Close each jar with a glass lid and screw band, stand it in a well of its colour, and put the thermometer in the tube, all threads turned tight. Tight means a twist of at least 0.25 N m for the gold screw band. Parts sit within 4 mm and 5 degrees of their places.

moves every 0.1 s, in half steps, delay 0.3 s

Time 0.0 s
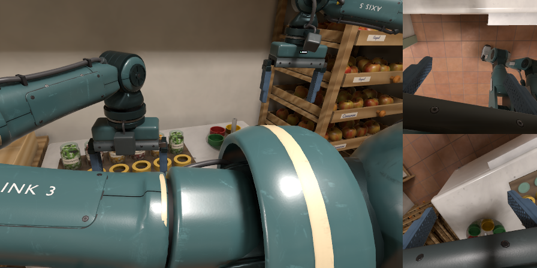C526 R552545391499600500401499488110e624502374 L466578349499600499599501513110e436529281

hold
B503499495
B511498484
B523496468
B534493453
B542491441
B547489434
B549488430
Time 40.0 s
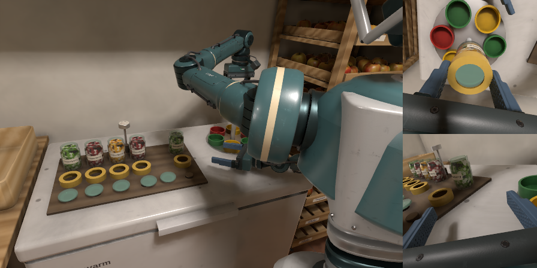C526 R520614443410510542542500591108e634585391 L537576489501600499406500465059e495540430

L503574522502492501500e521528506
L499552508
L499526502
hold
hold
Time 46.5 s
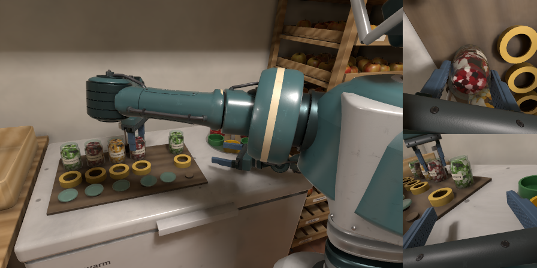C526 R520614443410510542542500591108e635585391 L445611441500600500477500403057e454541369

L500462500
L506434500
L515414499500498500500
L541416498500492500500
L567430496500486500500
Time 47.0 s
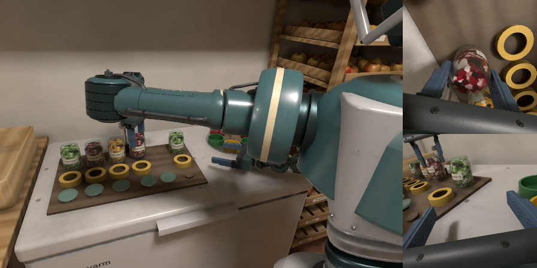C526 R520614443410510542542500591108e635585391 L445606441500600500477500403057e454541368

L587450495500484500500
L598468494501482498500
L604486495501482498500e500510517
L604496495498480499500
L606498495498480499500
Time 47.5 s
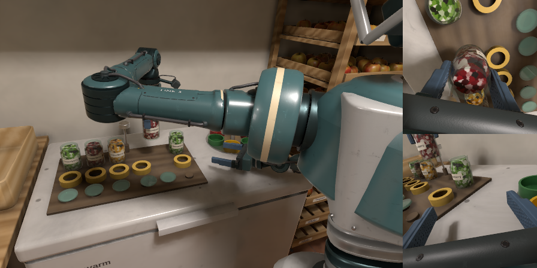C526 R520614443410510542542500591108e635585391 L461588440499600500487500401057e454540366

L605500493501480498500
L605500493501480498500
L605502493499480497500
L604506495498482499500
L602512494500482500500
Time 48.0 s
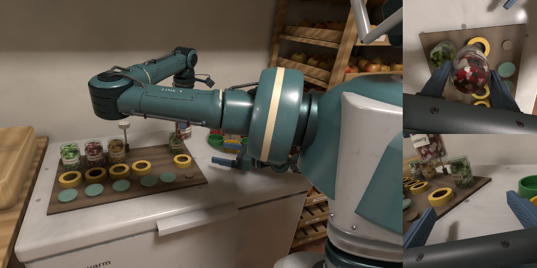C526 R520614443410510542542500591108e634585391 L489587439500600501506501400057e455541373

L600526493501480498500
L591540494501482498500
L572558496499486497500
L550568497499490497500
L526556499
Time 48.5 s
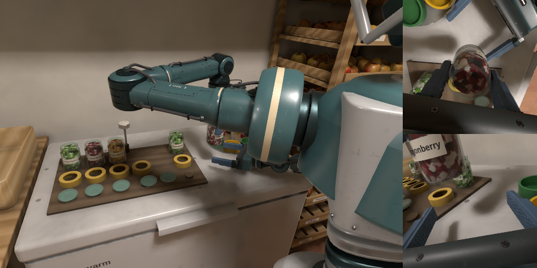C526 R520614443410510542542500591108e634585391 L516592438500600500523500403057e459542389

L509538499
L502518501
L500504500
hold
hold
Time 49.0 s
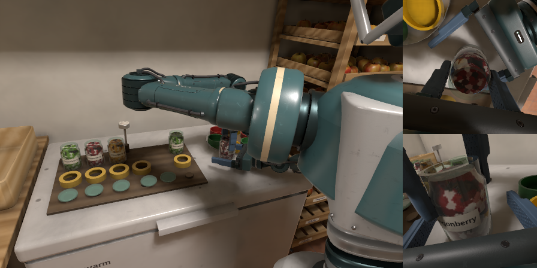C526 R520614443410510542542500591108e634585391 L526606438500600500529499404057e463546398

hold
L500512500
L502526501
L502530501
L500526500
L500520500
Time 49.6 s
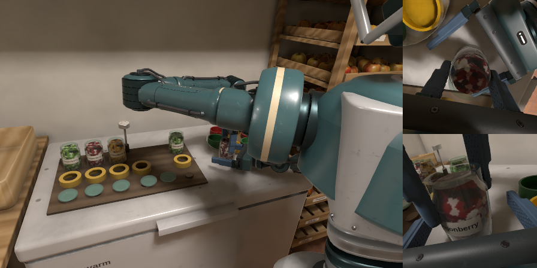C526 R520614443410510542542500591108e634585391 L526608438500600500529500404057e463546398

L500512500
L500504500
L501502498500500500512
hold
hold
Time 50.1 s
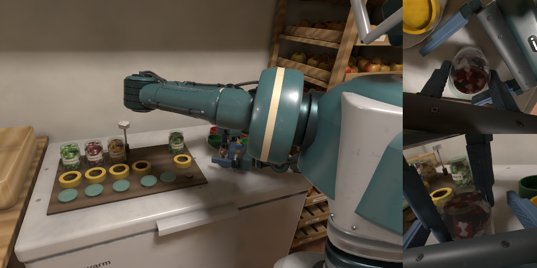C526 R520614443410510542542500591108e635585391 L526613438500600500529500404057e463547398

hold
L500498500
L500484500
L498466499
L494442498502498501500
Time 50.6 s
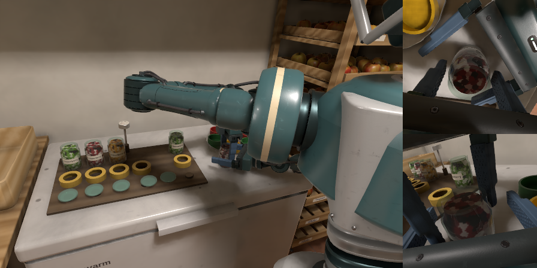C526 R520614443410510542542500591108e634585391 L526614438500600500529500404069e463547398

L489428494499494502494
L471436485499486502500
L454456475500480500500
L436482465500472500500
L426504459500466500500e469484408
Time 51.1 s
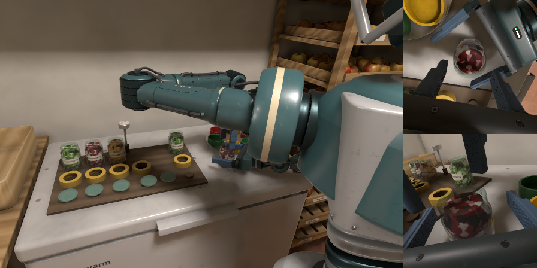C526 R520614443410510542542500591108e634585391 L524600437500600500532500405063e462545396

L424524458500466500500e475488402
L424532458500466500500e484488403
L424538456498464499500
L422540455498464499500
L422540457500466500500
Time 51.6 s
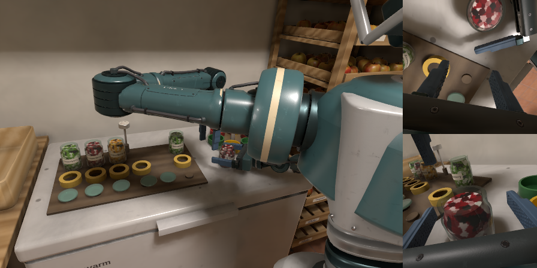C526 R520614443410510542542500591108e635585391 L506600427500600500557500418063e455541375

L424540458500466500500
L429538460500468500500e510490436
L436534465499470502500e510494448
L452524474500478500500e508496460
L469516485500486500500
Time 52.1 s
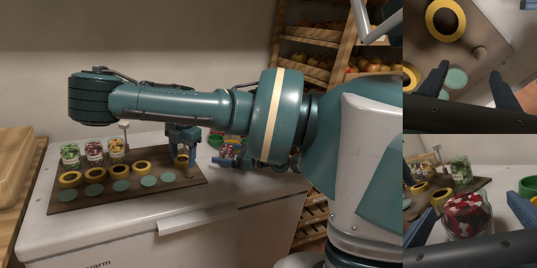C526 R520614443410510542542500591108e635585391 L486611414500600500580500441063e455535351

L486508493
hold
hold
hold
L500508500
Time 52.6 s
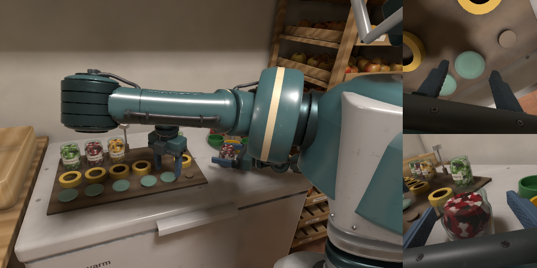C526 R520614443410510542542500591108e634585391 L476616409500600500588500453063e457534342

L500518500
L500520500
L500516500
L500512500
L500510500
hold
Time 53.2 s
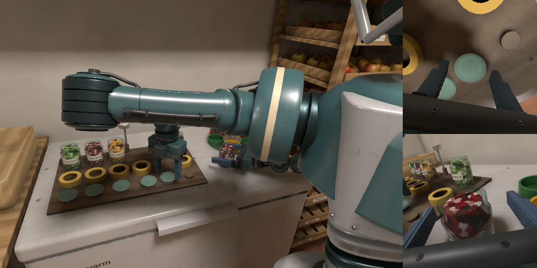C526 R520614443410510542542500591108e634585391 L476619409500600500588500453063e456534343

hold
L500500500500500500460
L500500500500500500460
L500500500500500500460
L500500500500500500460
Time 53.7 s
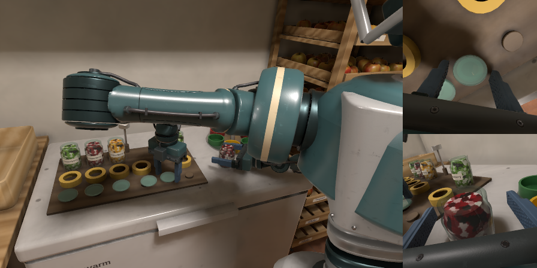C526 R520614443410510542542500591108e634585391 L476620409500600500588500453063e456534344

L500500500500500500490
L500500500500500500490
L500496500500500500490
L502482501
L504464501500498500500
L517442510500490500500e502502494
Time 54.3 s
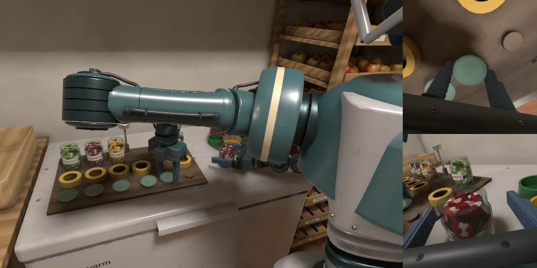C526 R520614443410510542542500591108e634585391 L476620409500600500588500453049e456534344

L534430518500480500500e499506508
L549438528500472500500e492508527
L560454534500468500500e489512554
L566470536500464500500
L566480536500464500500
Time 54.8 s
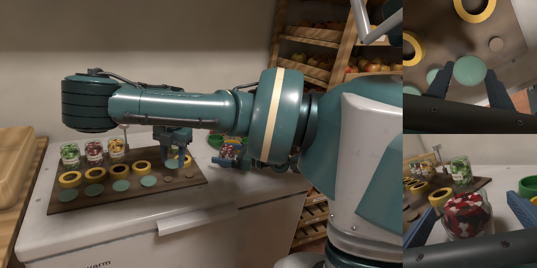C526 R520614443410510542542500591108e635585391 L481607412500600500593500462049e456534343

L566488536501464498500
L566494536501464498500
L565496538501462498500
L565496538498462499500
L568498537500462500500
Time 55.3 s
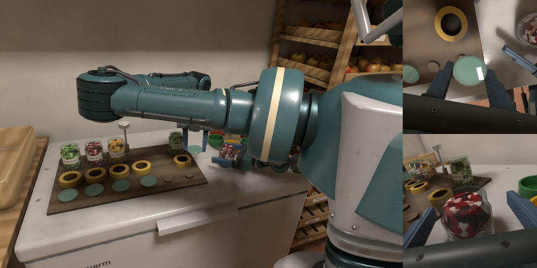C526 R520614443410510542542500591108e634585391 L499601422500600500600500494049e454537361

L566498536500464500500
L566496536501464498500
L560496534501466498500
L548498528501472498500
L534498518500480500500
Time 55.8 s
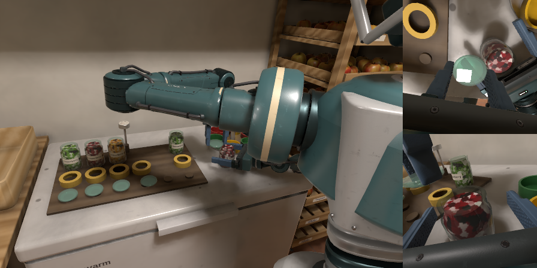C526 R520614443410510542542500591108e634585391 L516600433499600500596501528049e457542384

L516498510
L505500504
hold
hold
L501510498
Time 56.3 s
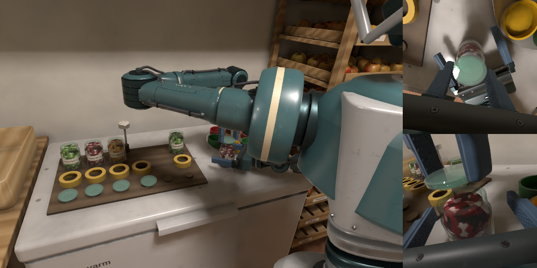C526 R520614443410510542542500591108e634585391 L525599438500600500589501545049e463545398

L501520498
L500524500
L499520502
L500514500
L500510500
hold
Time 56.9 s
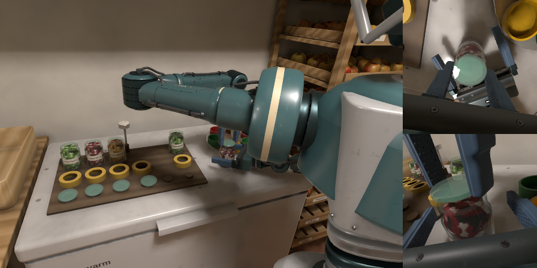C526 R520614443410510542542500591108e634585391 L526603438500600500589500545049e463546398

L500502500500498500514
hold
hold
hold
L500498500
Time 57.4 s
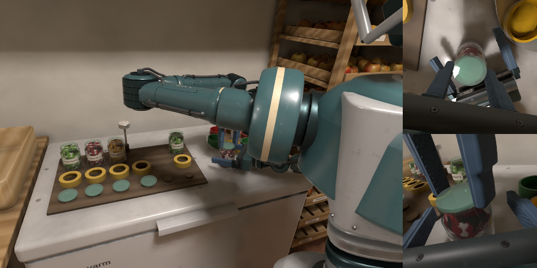C526 R520614443410510542542500591108e634585391 L526605438499600500589501545052e463546398

L498484499
L492466499500498500510
L475458498500488500500
L459462496500478500500
L443484494500470500500
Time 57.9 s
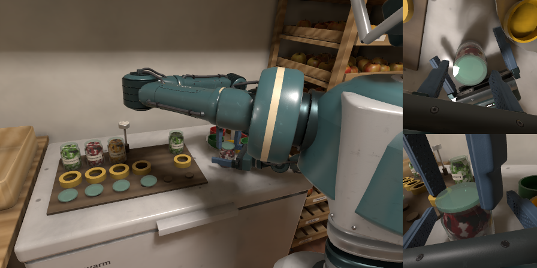C526 R520614443410510542542500591108e634585391 L525604438500600500589500546063e463546398

L434508495500466500500
L430528494500464500500
L427538495500464500500
L428544493500464500500e485494448
L428546493500464500500
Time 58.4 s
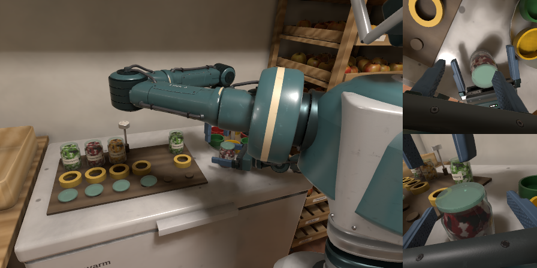C526 R520614443410510542542500591108e634585391 L514598437500600500578500563073e458542387

L432544495500464500500
L434542495500466500500
L448534496500474500500
L467522497500482500500
L484510498
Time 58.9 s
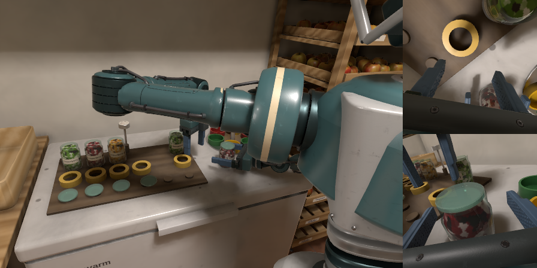C526 R520614443410510542542500591108e634585391 L494609435500600500552500585073e455540373

hold
L500500500
hold
R501500498500500500468 L502502501
R500498494500496500500 L499514502
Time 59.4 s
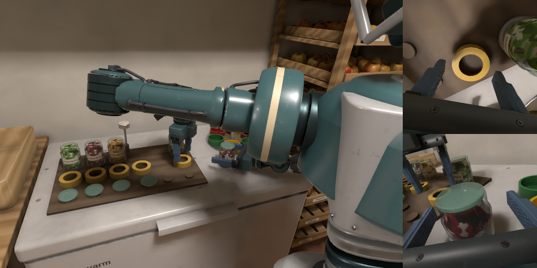C526 R520614443410510542542500591108e635585391 L486615434500600500539500592073e454538370

R501498490500494500500 L499528504
R501498492 L499532502
R502500494500498500462 L500528500
L500520500
R500500500 L500514500
hold
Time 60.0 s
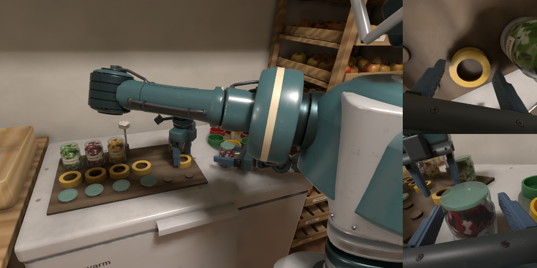C526 R520614441409510540540500592079e635583392 L486619434500600500539500592073e455539372

hold
L498500499500500500460
R498502499500500500493 L500500500500500500460
L500500500500500500460
L500500500500500500460
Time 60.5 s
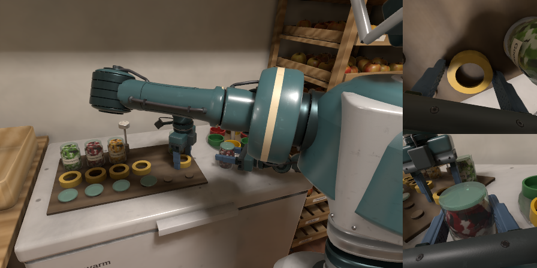C526 R520614441409510539539500592056e636583392 L486623434500600500539500592073e455539373

R500502500 L500500500500500500490
L500500500500500500490
L500496500500500500490
L498482499
L500462500500498500500
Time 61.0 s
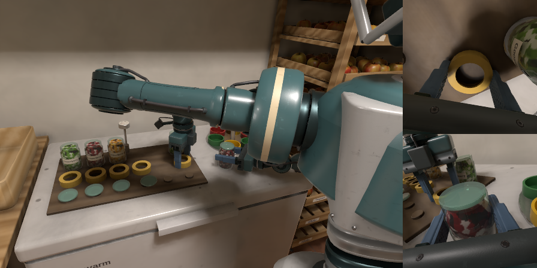C526 R520614441409510539539500592056e635583392 L486623434500600500539500592059e455539373

L508436503500496500500
L520418503500492500500
L544420503500480500500e499512504
L564438504500470500500
L576460506500466500500
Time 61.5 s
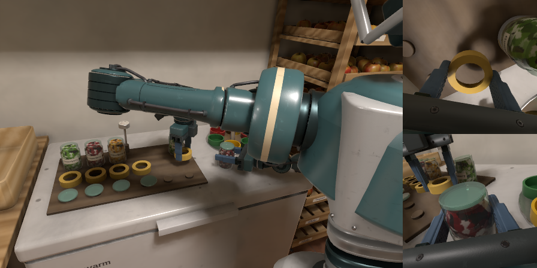C526 R520614441409510539539500592056e635583392 L487612435500600500537500593059e454538371

L578480507498464499500
L580492507498462499500
L581498505501462498500
L581500505501462498500
L576500506500464500500
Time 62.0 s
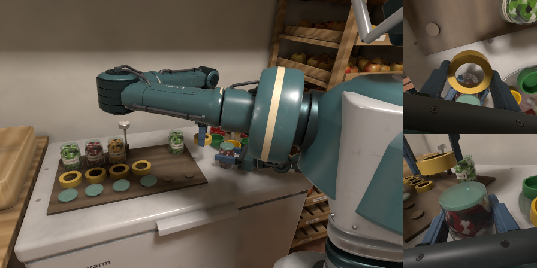C526 R520614441409510539539500592056e635583392 L505600436500600500509500600059e456541379

L559500506500472500500
L539500503501482498500
L519500500501490498500
hold
hold
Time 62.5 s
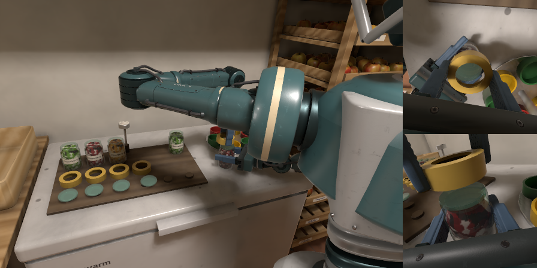C526 R520614441409510539539500592056e635583392 L524600438499600500480500598059e462544396

hold
L499510497
L498522495
L498526495
L499524497
L500518500
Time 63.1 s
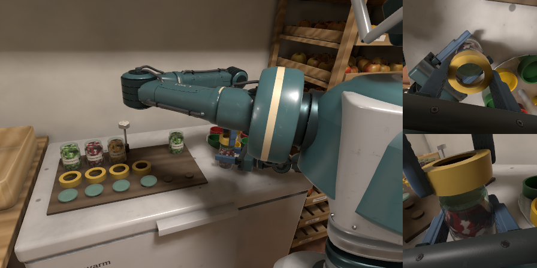C526 R520614441409510539539500592056e635583392 L526600438500600500477500597059e463545397

L500512500498504499500
L500514500497516501500
L498510499499536502500
R501500503501500498500 L498506499500566500500
L498506499500594500500
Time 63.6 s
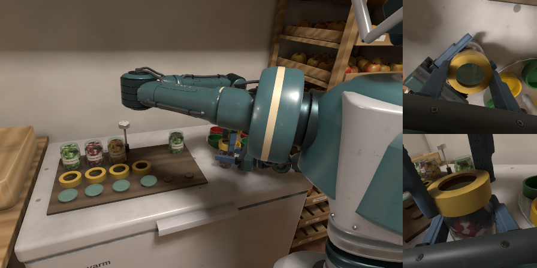C526 R520614441408510539539500592056e635582392 L525605437500600501478499597060e462545397

L498506499499608502500
L498506499501610503500
L498506499502610501500
L498506499502610501500
L499506502501610503500
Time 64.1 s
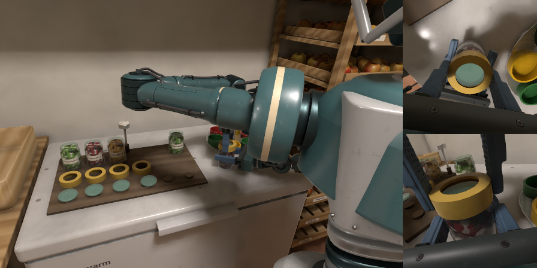C526 R520614441409510539539500592056e635583392 L525606437500600500541500591059e463546397

L499504502501610503500
L499504502502610501500
L500504500502610501500
L500504500502610501500
L500504500502608501500
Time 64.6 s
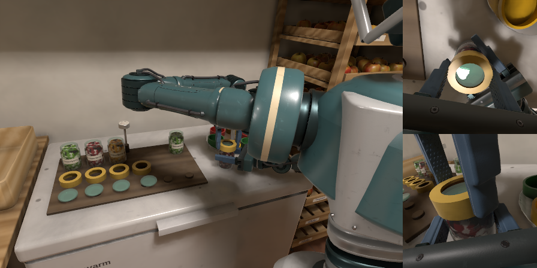C526 R520614441409510539539500592056e635583392 L525606437500600499599500514059e463546397

L500504500503610499500
L500504500503610499500
L500504500503610499500
L502504501502610501500
L502502501502610501500
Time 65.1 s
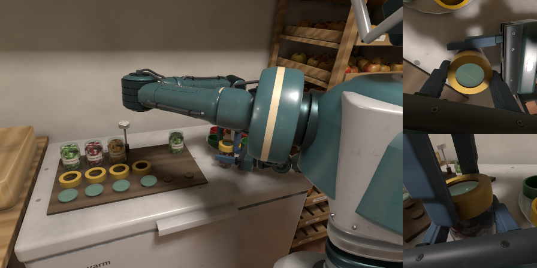C526 R520614441409510539539500592056e635583392 L525606437500600499565500424059e463546397

L500502500501610498500
Re499498504 L500502500501612498500e499492497
L501502498501610498500
L501502498500608500500
L501502498500608500500
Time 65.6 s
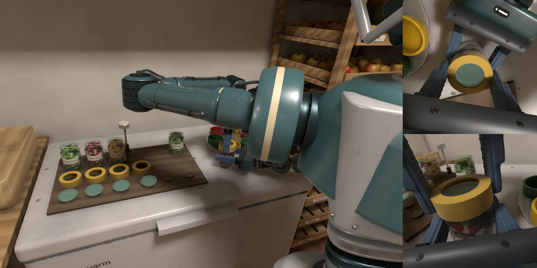C526 R520614441409511539539500592056e635583392 L525606437499600500471500404059e463547397

L501502498500608500500
L501500498500610500500
L501500498500610500500
L501500498500608500500
L499500497500608500500
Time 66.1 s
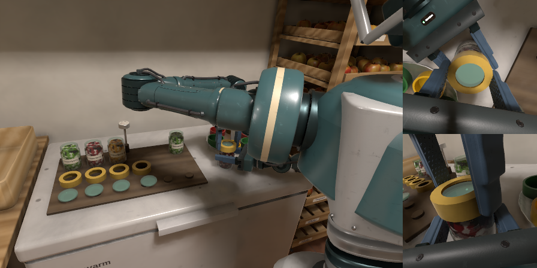C526 R520614441409511539539500592056e635583392 L525606437499600500404499473059e463546397

L499500497500600500500
L499500497497564501500
L499500497497524501514
hold
R500500500
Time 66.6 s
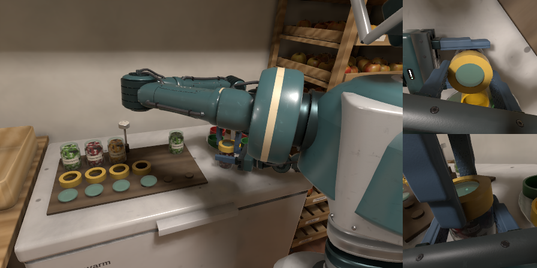C526 R520614441409511539539500592056e635583392 L525607437500600501425500566059e462546397

hold
L499500502500496500500
L499500502500484500500
L500502500500464500500
L500502500500432500500
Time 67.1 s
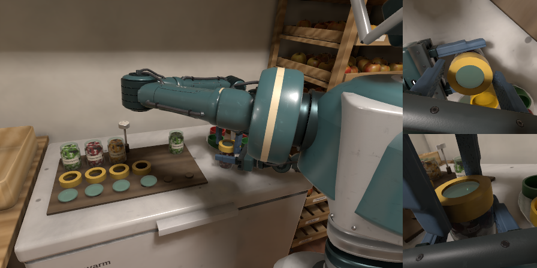C526 R520614441409511539539500592056e636583392 L525607437500600500432500574073e462546397

L502500501500404500500
L500500500500392500500
L500500500500388500500
L500500500501386498500e499494502
L500500500501388498500
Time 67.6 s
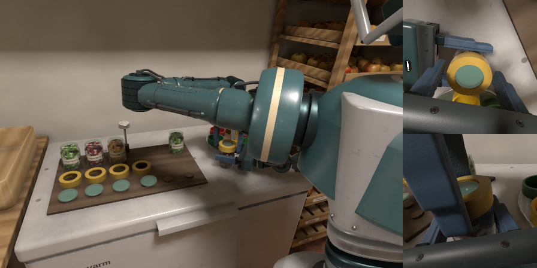C526 R520614441409511539539500592056e636583392 L525607437500600500406500535073e463546397

L500500500500388500500
L500500500498388499500
L500500500498388499500
L498500499498388499500
L500500500500386500500
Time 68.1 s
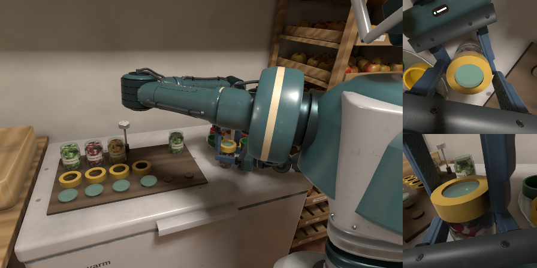C526 R520614441409511539539500592056e635582392 L525607437500600500423500437073e463546397

L500500500500386500500
L501500498500388500500
L500500500500388500500
L500500500501390498500
L500500500499390497500
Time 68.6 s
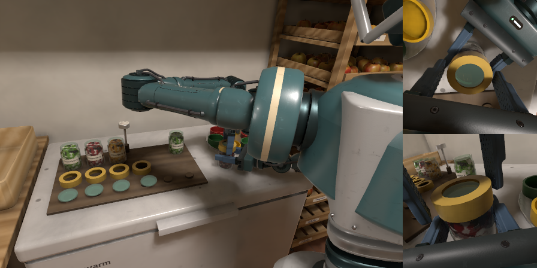C526 R520614441409511539539500592056e635582392 L525607437500600500515500401073e463546397

L500500500498388499500
L500500500498388499500
L500500500500388500500e497494501
Re501504498 L500500500500388500500
L500500500500388500500
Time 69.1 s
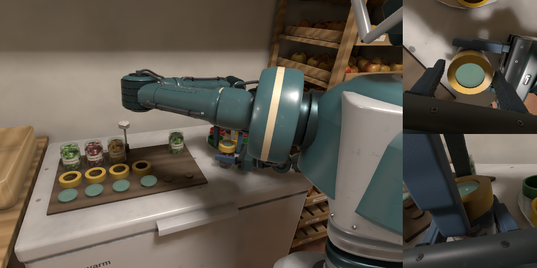C526 R520614441409511539539500592056e635582392 L525607437500600500593500463073e463547397

L500502500498396499500
L500500500501434498500
hold
L500500500500496500500
L500500500
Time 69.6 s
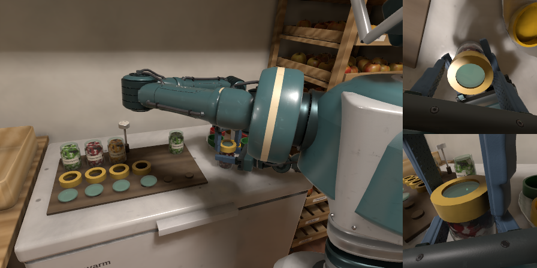C526 R520614441409511539539500592056e635583392 L525607437500600500581501559073e463546397

hold
L500500500500500500460
L500500500500500500460
L500500500500500500460
L500500500500502500460
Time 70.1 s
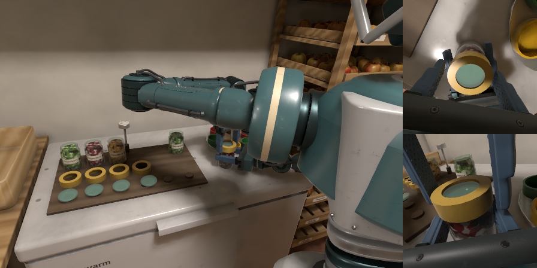C526 R520614441409511539539500592056e635583392 L525607437500600500573500568073e463546397

L500500500500504500490
L500502500500516500490
L500506500500536500490
L500506500500568500500
L500506500500596500500
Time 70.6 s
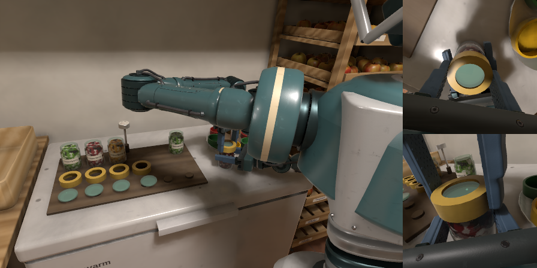C526 R520614441409511539539500592056e635583392 L525607437500600500574500567059e463546397

L500506500502610501500
L500506500502612501500
Re502500501 L500504500500612500500e500494500
L500504500500612500500
L500504500502614501500
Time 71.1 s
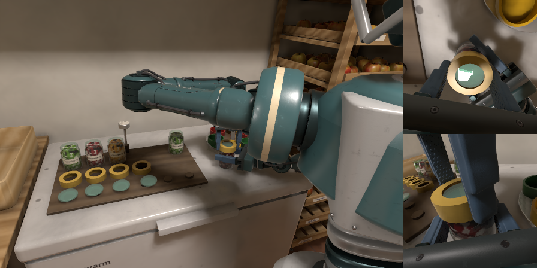C526 R520614441409510539539500592056e635583392 L525607437500600500600500507059e463547397

L500504500502614501500
L500504500500612500500
L500504500500612500500
L500504500502614501500
L500504500502612501500
